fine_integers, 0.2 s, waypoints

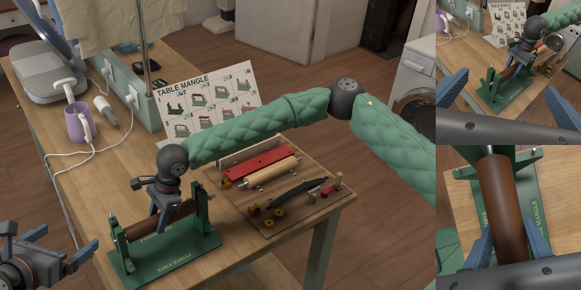R 753 227 133, 2 33 -94, 100 -5 0, 43. L 630 471 364, 53 -76 -37, -82 -58 0, 110. Base. Camera 1 536 1032, 64 -45 -62, -58 -81 -1
75324,22683,13258,-20938,-19878,-3636,4335,62968,47084,36440,19940,-10317,13468,11000,0,0,0

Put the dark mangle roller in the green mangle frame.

75309,22656,9525,-20900,-19815,-3658,3344,62960,46999,36477,19924,-10319,13527,11000,-19,54,0
